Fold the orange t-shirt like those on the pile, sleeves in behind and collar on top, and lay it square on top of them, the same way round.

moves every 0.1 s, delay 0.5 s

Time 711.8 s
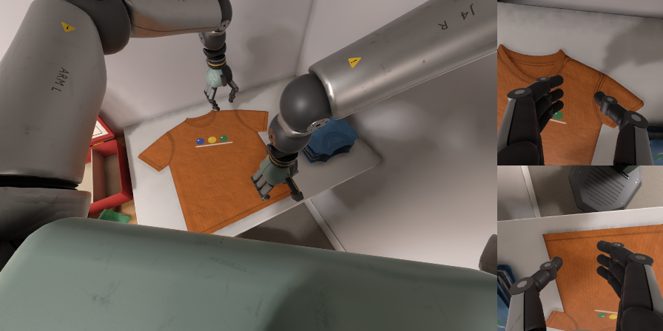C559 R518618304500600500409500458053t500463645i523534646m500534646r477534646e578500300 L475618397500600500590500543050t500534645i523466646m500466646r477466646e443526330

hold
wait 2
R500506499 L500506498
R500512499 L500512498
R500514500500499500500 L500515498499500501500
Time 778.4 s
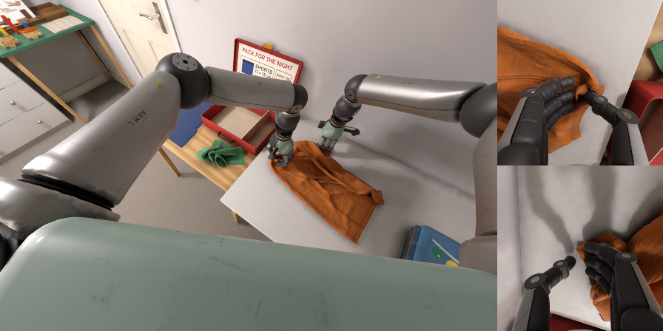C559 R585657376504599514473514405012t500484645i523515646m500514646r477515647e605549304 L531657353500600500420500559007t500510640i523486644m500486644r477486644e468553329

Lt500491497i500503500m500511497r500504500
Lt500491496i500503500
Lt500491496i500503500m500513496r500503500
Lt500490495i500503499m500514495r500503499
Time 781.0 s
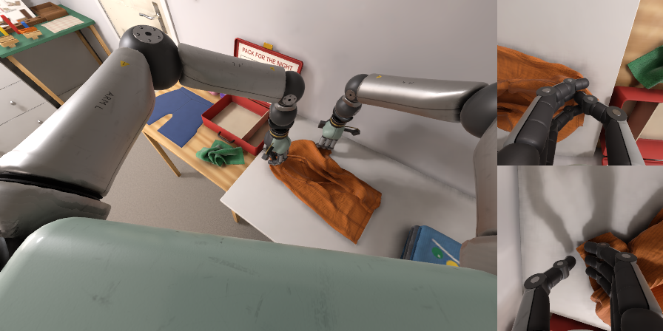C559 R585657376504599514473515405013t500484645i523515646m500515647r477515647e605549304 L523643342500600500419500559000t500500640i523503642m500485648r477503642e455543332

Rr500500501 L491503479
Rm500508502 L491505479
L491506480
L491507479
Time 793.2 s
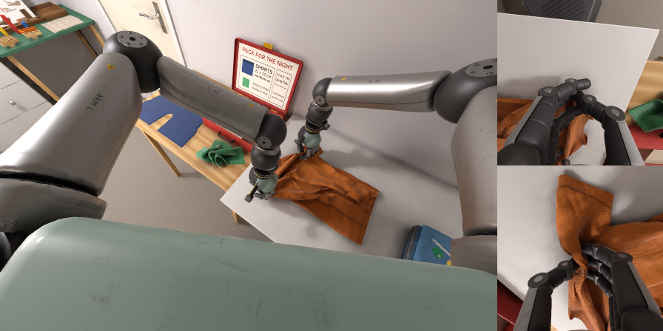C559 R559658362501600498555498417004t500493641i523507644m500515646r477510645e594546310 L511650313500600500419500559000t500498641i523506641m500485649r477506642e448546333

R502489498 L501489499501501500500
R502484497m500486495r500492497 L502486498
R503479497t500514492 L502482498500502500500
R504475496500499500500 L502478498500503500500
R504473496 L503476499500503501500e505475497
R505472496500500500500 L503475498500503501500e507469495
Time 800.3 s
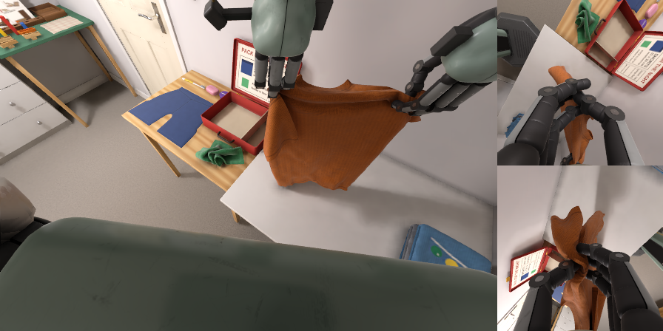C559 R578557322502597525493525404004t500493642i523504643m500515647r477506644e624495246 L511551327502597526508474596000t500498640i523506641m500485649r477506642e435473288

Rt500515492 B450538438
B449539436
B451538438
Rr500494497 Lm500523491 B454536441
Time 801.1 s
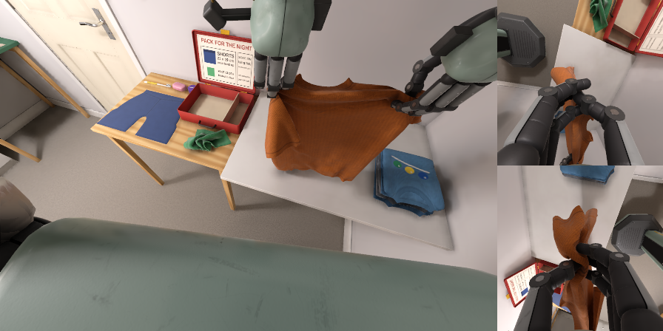C559 R578556322502597526493526404003t500494642i523503643m500515647r477506644e625495248 L511550328502597526508474596000t500498640i523506641m500485649r477506642e436474290

B491506488
hold
hold
hold
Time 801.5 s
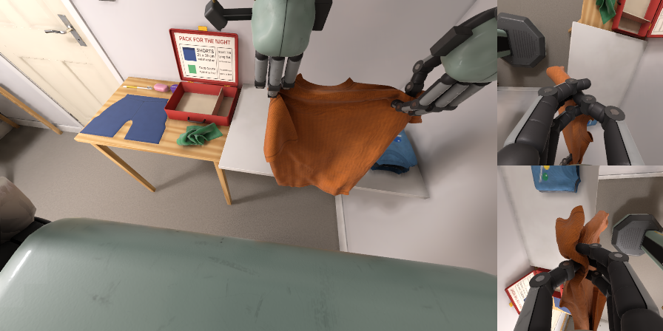C559 R579556323502596526493526404003t500494642i523503643m500515647r477506644e626495251 L512550328502596526508474596000t500498640i523506641m500485649r477506642e437474291

hold
hold
hold
hold
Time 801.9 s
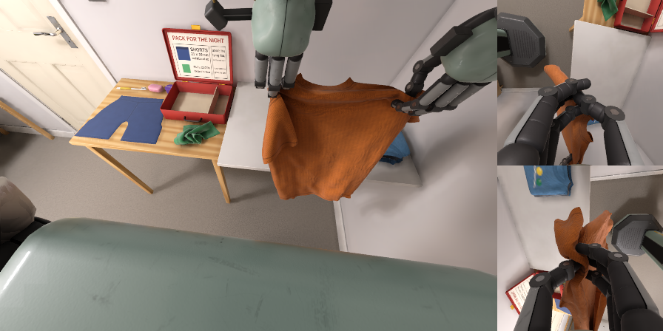C559 R579556323502597526493526404003t500494642i523503643m500515647r477506644e625495248 L511551328502597526508474596000t500498640i523506641m500485649r477506642e436474290

hold
hold
hold
hold
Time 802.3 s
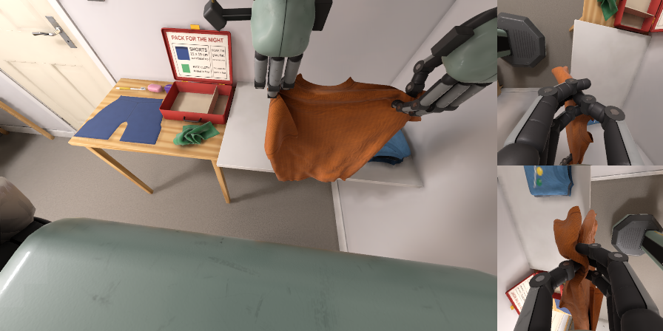C559 R579556322502596526493526404003t500494642i523503643m500515647r477506644e625495248 L511550327502596526508474596000t500498640i523506641m500485649r477506642e436474290

hold
hold
hold
R499499499
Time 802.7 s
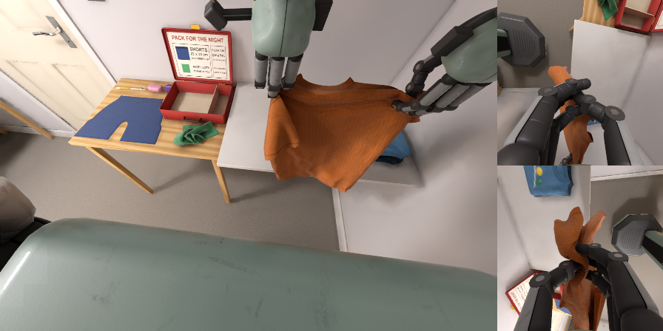C559 R579556322502597526493526404003t500494642i523503643m500515647r477506644e625495248 L511550327502597526508474596000t500498640i523506641m500485649r477506642e436474290

hold
hold
hold
hold
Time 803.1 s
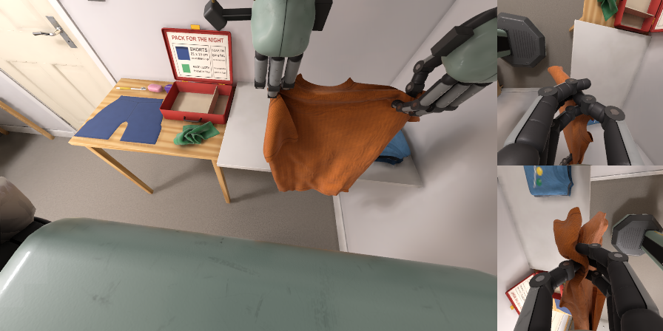C559 R579556322502597526493526404003t500494642i523503643m500515647r477506644e625495248 L511550327502597526508474596000t500498640i523506641m500485649r477506642e436474290

hold
hold
hold
hold
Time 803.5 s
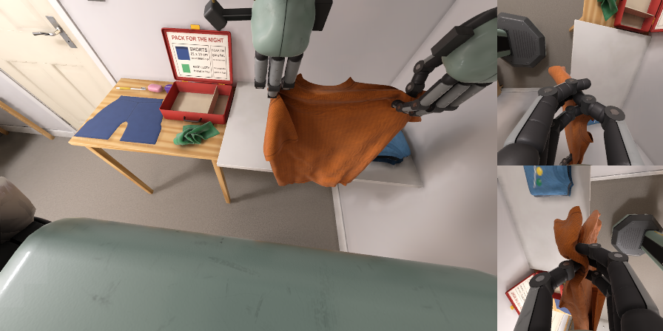C559 R579556322502597526493526404003t500494642i523503643m500515647r477506644e625495248 L511550327502597526508474596000t500498640i523506641m500485649r477506642e436474290

hold
hold
hold
hold
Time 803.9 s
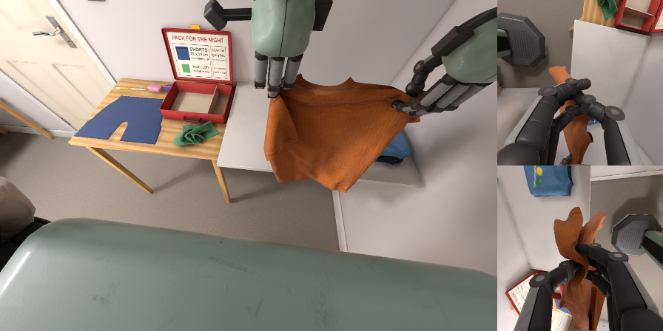C559 R579556322502597526493526404003t500494642i523503643m500515647r477506644e625495248 L511550327502597526508474596000t500498640i523506641m500485649r477506642e436474290

hold
hold
hold
hold
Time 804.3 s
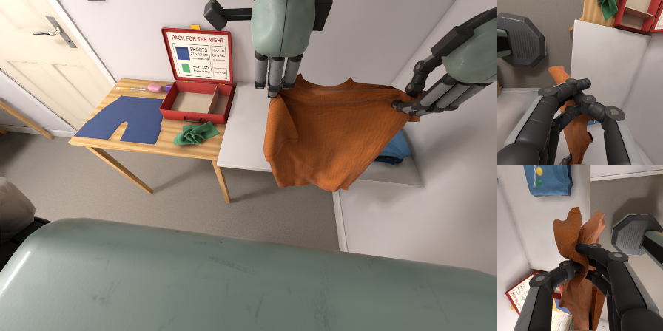C559 R579556322502597526493526404003t500494642i523503643m500515647r477506644e625495248 L511550327502597526508474596000t500498640i523506641m500485649r477506642e436474290

hold
hold
hold
R498502499 L498502499
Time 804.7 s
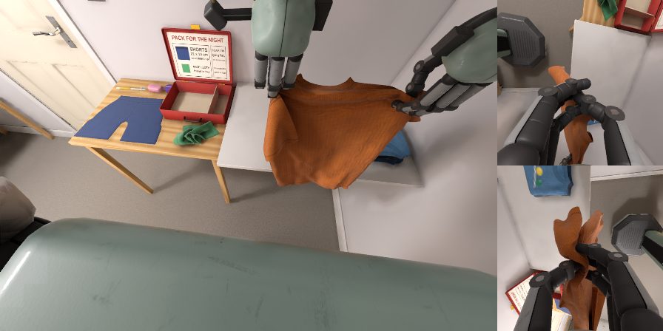C559 R579556322502597526493526404003t500494642i523503643m500515647r477506644e625495248 L511550327502597526508474596000t500498640i523506641m500485649r477506642e436474290

R498506499500501500500 L498506499
R499511498499501500500 L498512499
R499515498 L498516500499501500500
R498520498500501500500 L498520500
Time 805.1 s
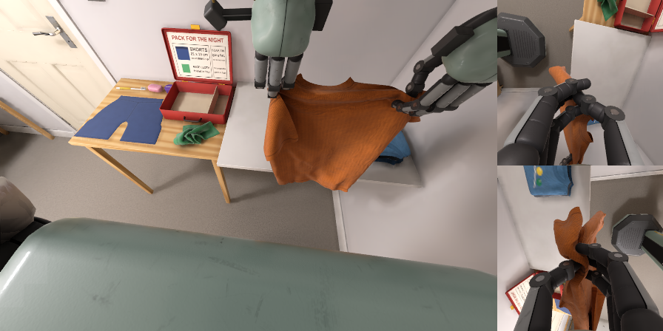C559 R579556322502597526493526404003t500494642i523503643m500515647r477506644e625495248 L511550327502597526508474596000t500498640i523506641m500485649r477506642e436474290

R498523498499501500500 L498524500499501499500
R498526498499501500500 L498528501499501499500
R498528498499501500500e504508507 L497530501499501500500
R499529498499501500500e503508507 L497530501499501500500
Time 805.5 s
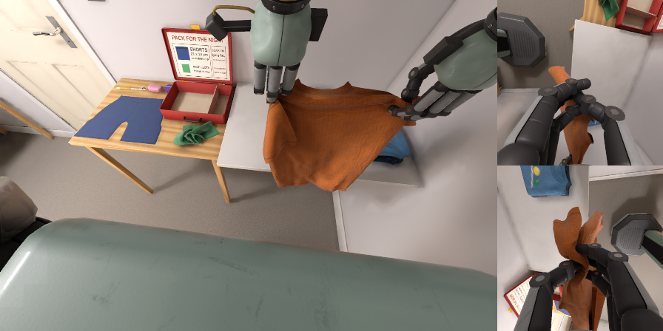C559 R579561322502597525492525404003t500494642i523503643m500515647r477506644e626497249 L511555328502597525508475596000t500498640i523506641m500485649r477506642e436475293

R499528497499501500500 L498530500499501500500
R499529497499501500500 L499530500498501500500e505512514
R499529498499501500500 L499530501498501500500e506512514
R499528499498501500500 L498530501e506513515
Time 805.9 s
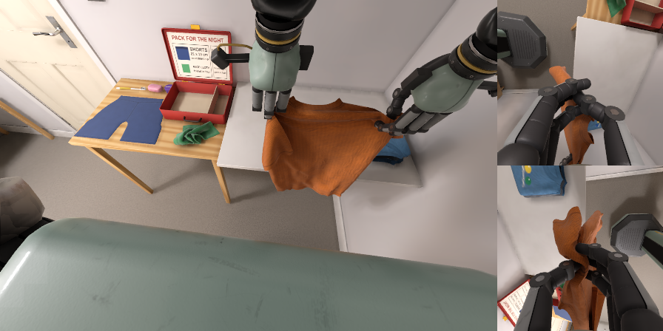C559 R578573322502597523491524403003t500494642i523503643m500515647r477506644e628501252 L511568328502597524510476597000t500498640i523506641m500485649r477506642e436480299

R499528500 L498530501499501500500e506515515
R499530501498501500500 L499531503498501500500e507517516
R499531503 L499532506498500500500e508518516
R500531506498500500500 L500533508498500500500t500488493e509519517
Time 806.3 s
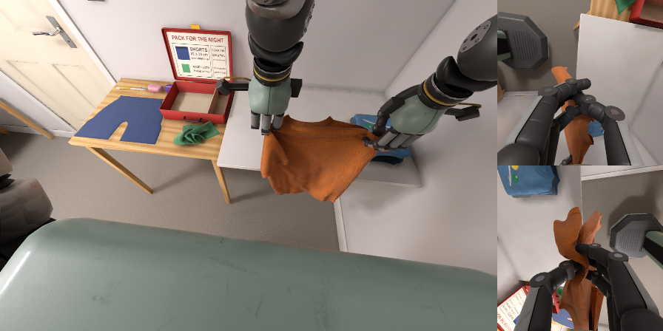C559 R578588321503598521489521403003t500494642i523503643m500515647r477506644e630506256 L511583329502598521511479597000t500498640i523506641m500485649r477506642e438485306

R501530508498500501500 L500533509497501500500e509520516
R501527509498501501500e500518518 L500529511
R501525510498501500500e499521520 L501527511498500500500
R501522511e496514518 L501524512498500500500
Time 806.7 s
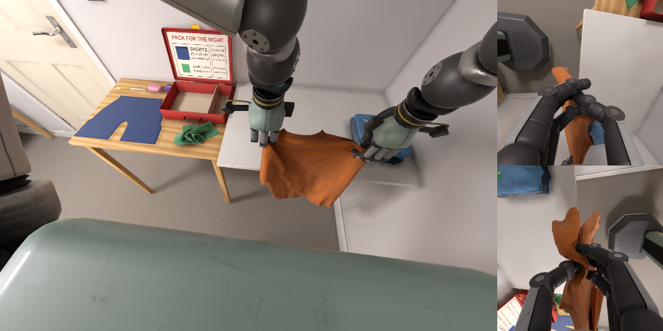C559 R579600322503598519488519403003t500494642i523503643m500515647r477506644e630510262 L510595331502598519512481597000t500498640i523506641m500485649r477506642e441492312

R501518513499500500500e494508516 L501520514498501500500
R501514515498501500500e494511517 L501517517t500488492
R502513518498501500500e495515517 L501516520499500500500
R502512522e493511517 L502514524498500500500
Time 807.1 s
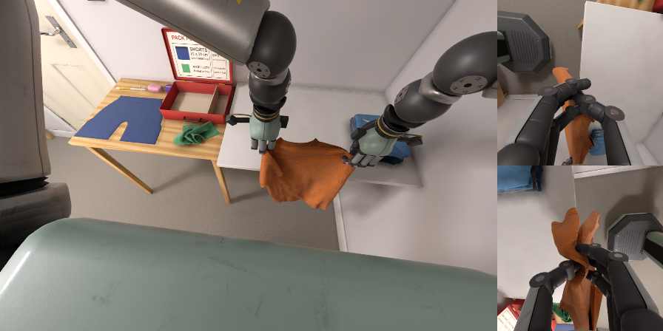C559 R579613327502599515487515402003t500494642i523503643m500515647r477506644e629517269 L511610336502599515513485598000t500498641i523506641m500485650r477506642e445500318

R503511526499501500500e490508519 L503512527498501500500
R503508527498501500500e487505520 L503511528
R502506526e486504519 L503509528499501499500
R502504523e487503516 L502506524
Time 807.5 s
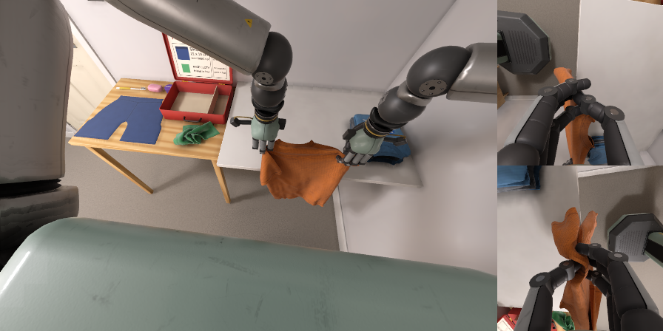C559 R581621335502599512486512402003t500494642i523503643m500515647r477506644e627521276 L512619345501599512514488598000t500498641i523506641m500485650r477506642e448507322

R502502519500501500500 L501503520499500500500
R502500514 L501501514
R501499509500500500500 L501500509
R500498504 L499500504
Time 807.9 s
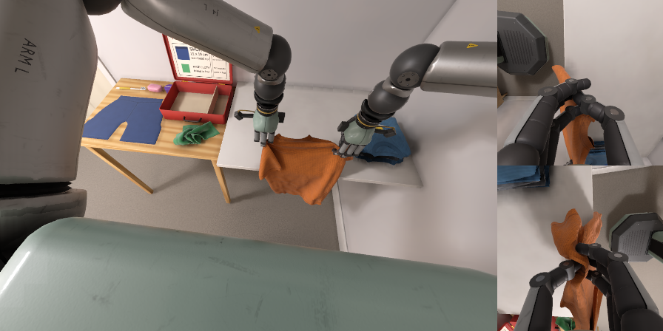C559 R582625347502600509486509401003t500494642i523503643m500515647r477506644e622524284 L514624357502600509515491598000t500498641i523506641m500485650r477506642e452513324

hold
hold
L499499499
R499499499
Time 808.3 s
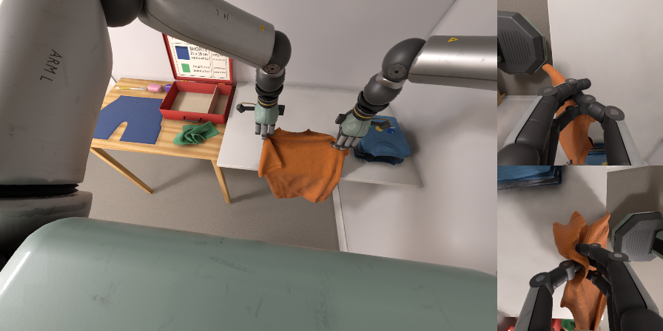C559 R583626352501600509485509402003t500494642i523503643m500515647r477506644e619524288 L515624363501600508515492599000t500498641i523506641m500485650r477506642e455515325

hold
hold
B502500500
B507500500
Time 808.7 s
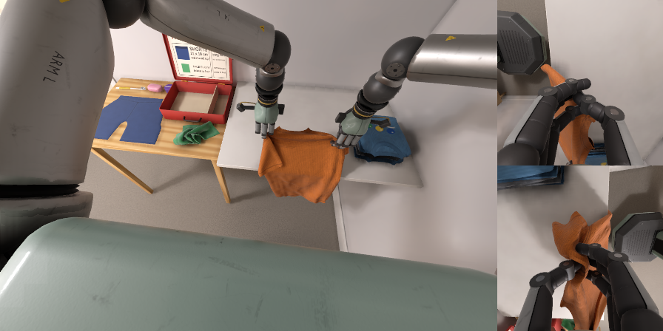C559 R583626353502600509485509402003t500494642i523503643m500515647r477506644e619524288 L515625364501600509515491598000t500498641i523506641m500485650r477506642e455515325

B514500500
B522500500
B529500500
R499500501 B536500500
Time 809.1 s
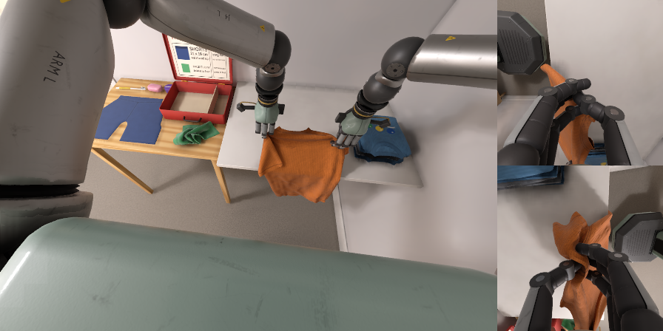C559 R583626353502600509485509402003t500494642i523503643m500515647r477506644e619524289 L515625364501600509515491598000t500498641i523506641m500485650r477506642e455515325

B540500500
B545500500
B548500500
B550500500
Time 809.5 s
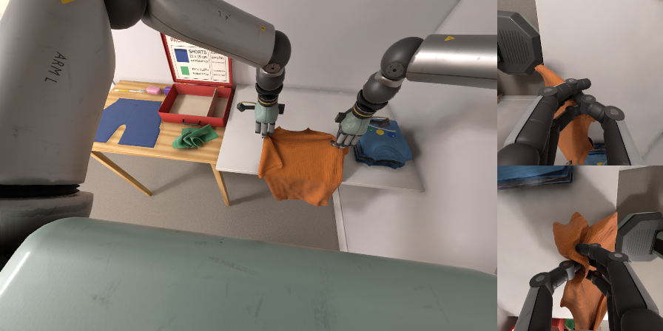C559 R583626354502600509485509402003t500494642i523503643m500515647r477506644e619525290 L515624364501600509515491598000t500498641i523506641m500485650r477506642e455516326

B551500500
B550500500
B550500500
B548500500
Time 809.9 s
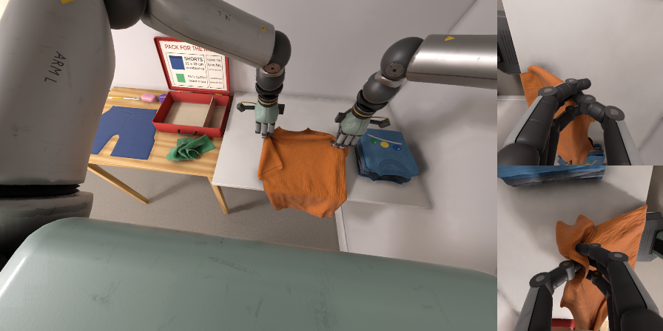C559 R583626353502600509485509402003t500494642i523503643m500515647r477506644e619525289 L515625364501600509515491598000t500498641i523506641m500485650r477506642e455516325

B545500500
B540500500
B534500500
B527500500
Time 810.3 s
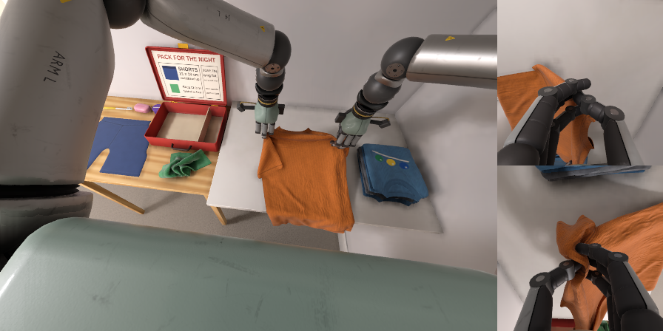C559 R583626353502600509485509402003t500494642i523503643m500515647r477506644e619524288 L515625363501600508515491598000t500498641i523506641m500485650r477506642e455515325

B521500500
B513500500
B506500500
hold
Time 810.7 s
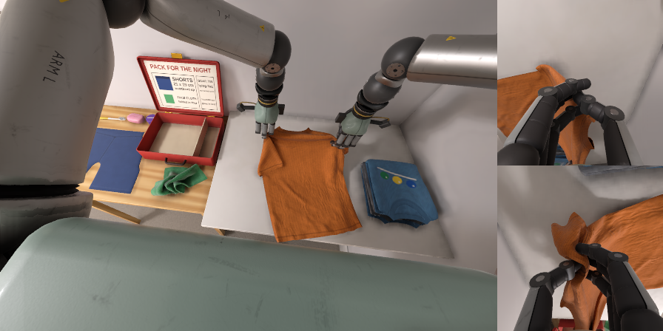C559 R583626352502600508485509401003t500494642i523503643m500515647r477506644e619524287 L515625363501600508515492599000t500498641i523506641m500485650r477506642e455515324

hold
hold
hold
hold
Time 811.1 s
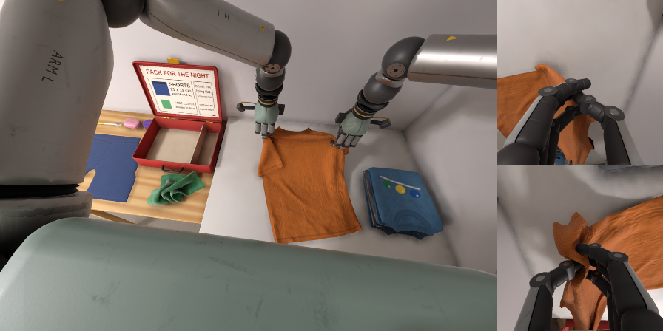C559 R583626352502600509485509402003t500494642i523503643m500515647r477506644e619524287 L515625363501600508515491598000t500498641i523506641m500485650r477506642e455515324

hold
hold
hold
hold
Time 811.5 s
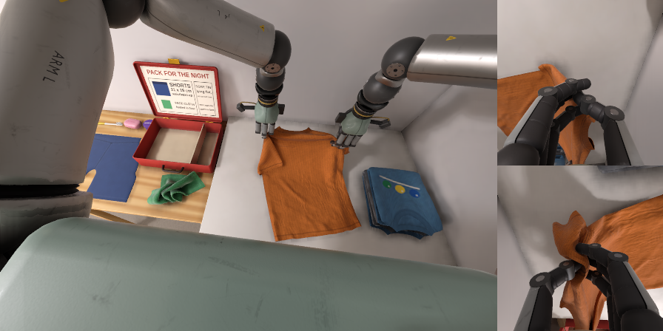C559 R583626353502600509485509402003t500494642i523503643m500515647r477506644e619524289 L515625364501600509515491598000t500498641i523506641m500485650r477506642e455515325

hold
R499501501500500499500 L499501501
R499502504500500498500 L499503504
R499504506499499497500 L499505506500499500500
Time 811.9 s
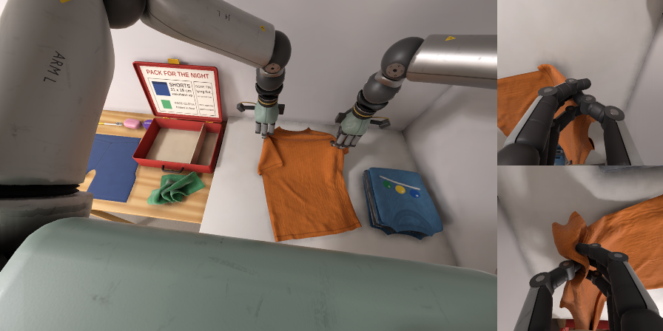C559 R583626353502600509485509402003t500494642i523503643m500515647r477506644e619524288 L515625364501600509515491598000t500498641i523506641m500485650r477506642e455515325

R498505508499499496500 L499507508
R498507511499499495500 L499509511500499500500e504516505
R499509513499499494500 L499511513500498500500e503522507
R499510513499499493500 L498512514e505519505
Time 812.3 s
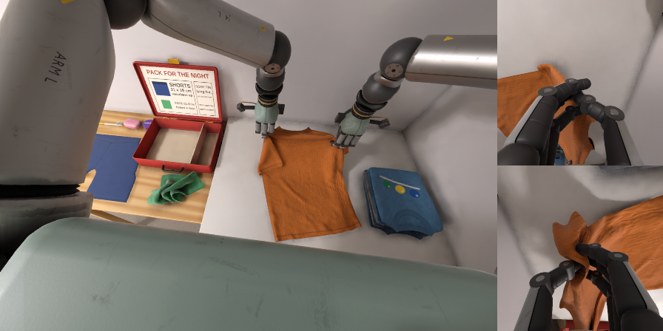C559 R583626354503600509485509401003t500494642i523503643m500515647r477506644e617525290 L515625365501600509515491598000t500498641i523506641m500485650r477506642e455516325

R498510513499499493500 L498512513501498500500
R498510513499499493500 L499512512501498500500
R499511513499499493500 L499512512501498500500e509518503
R499511513500498494500 L499513512e506522504
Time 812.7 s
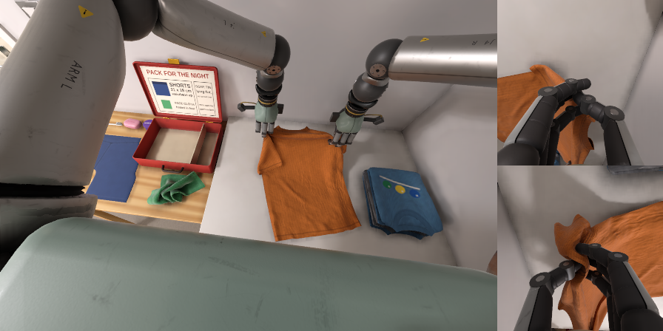C559 R583630359510599507488508401003t500494642i523503643m500515647r477506644e611526296 L515630369501600508513492599000t500498641i523506641m500485650r477506642e457522327

R499511512500498495500 L499513512501498499500e507520503
R499512512500499495500 L498513512502498500500e507519502
R499512511500499495500 L498513511502499500500e506521502
R499512512500498495500 L499513510502498500500e507520501
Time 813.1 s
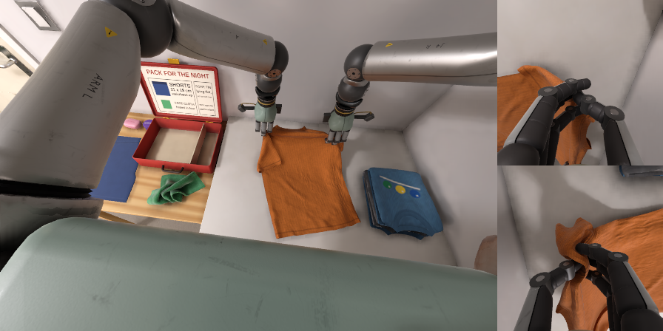C559 R583635365520598505490507401003t500494642i523503643m500515647r477506644e600529304 L515635375501600509510491599000t500498641i523506641m500485650r477506642e460528328

R498513512500498495500e481523511 L499514511502498500500e508520500
R498512511500499496500 L499514511502498500500
R499513511500499496500r500494498 L499514511502498500500
R499513512501498499500 L499514511503498499500e507521499
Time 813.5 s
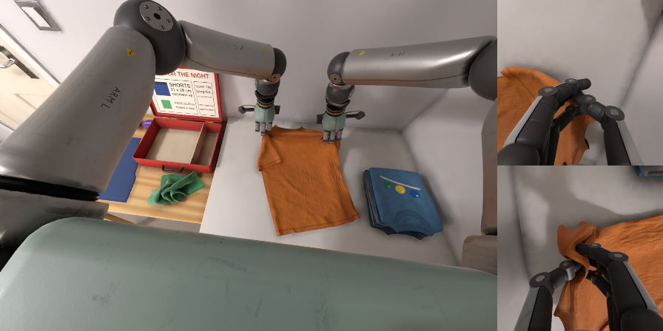C559 R583641371527596505493507400003t500494642i523503643m500515647r477506644e592534309 L515642381501599511508489599000t500498641i523506641m500485650r477506642e462537329

R499512511502497502500e493518503 L498513511503498499500e506522500
R500511509502497504500 L497512508502498500500
R501509506501498504500t500515492 L499509506502498500500
R500505504501498503500 L499505505
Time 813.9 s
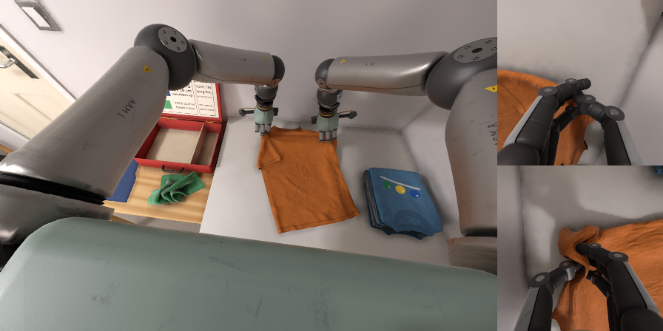C559 R582647376533594505496507400003t500494642i523503643m500515647r477506644e584542313 L515648386500599513505487599000t500498641i523506641m500485650r477506642e465544329

R499503502501499502500 L499505502501499500500
R499501501m500483494r500494497 L498502500
L498499500
hold
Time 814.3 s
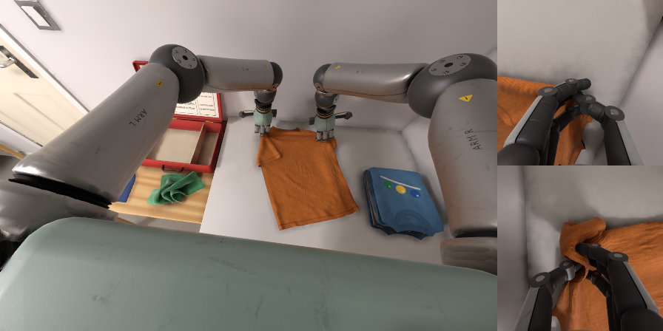C559 R583652381528596508499508400003t500494642i523503643m500515647r477505644e583547314 L515653391501599516502484599000t500498641i523506641m500485650r477506642e467550329

hold
hold
hold
R500499498 L499499498
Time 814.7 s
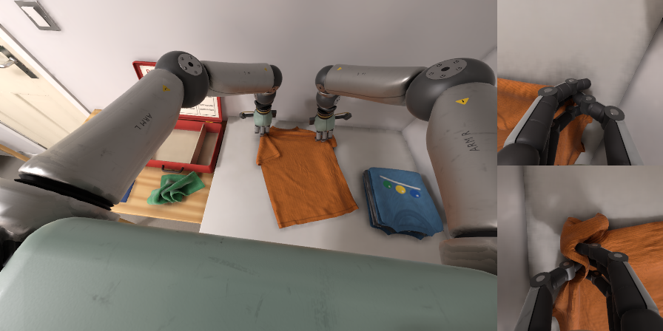C559 R582654382526596508500509400003t500495642i523503643m500516647r477505644e584548314 L515655392500599517501483598000t500498641i523506641m500485650r477506642e468552328

L499499497
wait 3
Rt500513493i500498499m500484494r500495498 Lt500490494i500499501m500522491r500499500
R500498498500500501500t500505498i500502501m500489496r500499500 L498498499t500498499i500495503m500517494r500495502
Rt500492502i500511503m500498499r500508502 L498497499t500510503i500487505m500508496r500487504
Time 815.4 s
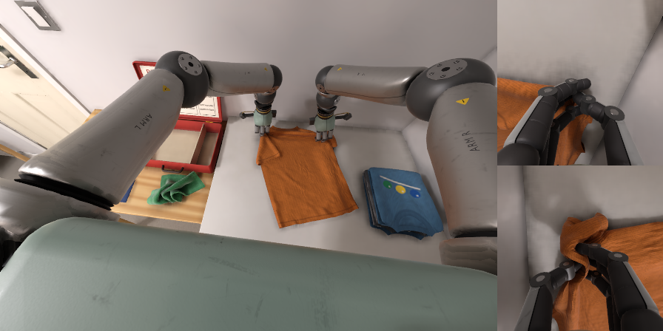C559 R583654382526596509500509400003t500495642i523503643m500516648r477505644e584548314 L515655392500598517501483598000t500498641i523506641m500485650r477506642e468552328

R500498499501500501500t500492503i500509503m500497499r500507502 L499497498t500510504i500489505m500509497r500489505
R499499499502499503500t500488503i500512503m500500499r500510502 L499498498t500515504i500489503m500506496r500488503
R499500500503499505500i500506501m500498499r500505501 L499498498t500511504i500495502m500507497r500495502
R500500501503499506500t500490501i500506500m500503499r500505500 L499497498t500512502i500494500m500502497r500494500
R500500502503499506500t500498500i500501500m500501500r500501500 L499497499t500504501i500497500m500500499r500497501
R500499503504499505500t500497500i500503500m500504500r500504500 L499497499t500503500i500495500m500494501r500495500
